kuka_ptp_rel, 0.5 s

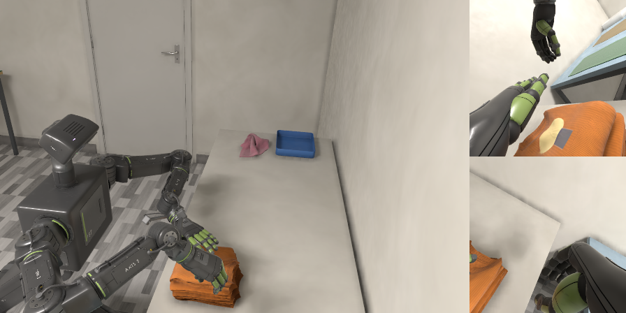R joints 108 55 -89 105 81 -70 57, 528 -201 986, 1 21 -98, 100 1 1, 29, tips 15 25 124, 21 69 125, 4 69 125, -12 70 122, -28 72 109. L joints 82 41 -90 129 17 -47 73, 450 -29 897, 39 -39 -83, -61 57 -55, 30, tips 56 -104 75, 27 -144 97, 4 -153 102, -18 -145 97, -40 -123 85. Torso joints 286. Base. Camera 671 -1021 1827, -9 88 -47, 99 12 4

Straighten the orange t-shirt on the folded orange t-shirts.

R: PTP_REL {A1 0.12, A2 1.37, A3 0.30, A4 2.14, A5 -0.04, A6 -0.47, A7 0.75}
R: GRIP(29.5)
L: PTP_REL {A1 -8.37, A2 -0.19, A3 -0.61, A4 -2.34, A5 -9.50, A6 2.84, A7 0.14}
L: GRIP(29.6)
